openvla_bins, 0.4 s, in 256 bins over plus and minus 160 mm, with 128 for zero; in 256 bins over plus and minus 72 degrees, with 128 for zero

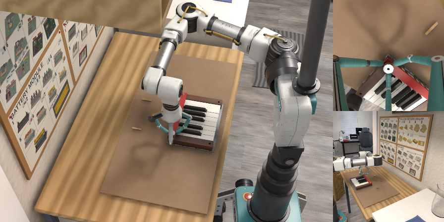R 21 108 1832, 2 64 77, 5 -77 63, 30, tips 0 -21 167, 18 11 167, -19 11 168. Base. Camera 1513, -1 -64 -77

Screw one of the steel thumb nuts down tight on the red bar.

128 128 128 127 77 67 44 128 128 128 128 128 128 128 128 128 128 128 128
